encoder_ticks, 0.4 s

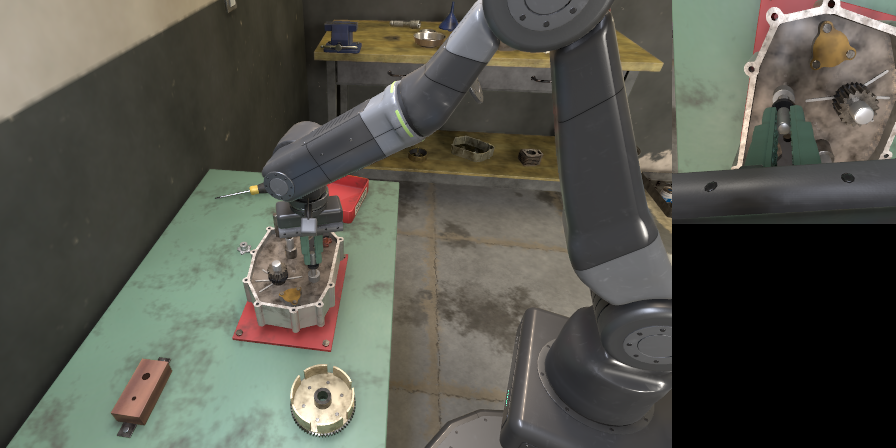R joints -8 39 86 0 55 63, 562 4 144, 0 0 -100, 82 57 0, 10. Torso joints 448. Camera 277 477 676, 34 -69 -64, -90 -43 -1
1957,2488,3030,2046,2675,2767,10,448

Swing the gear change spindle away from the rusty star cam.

1956,2486,3026,2047,2681,2852,0,449
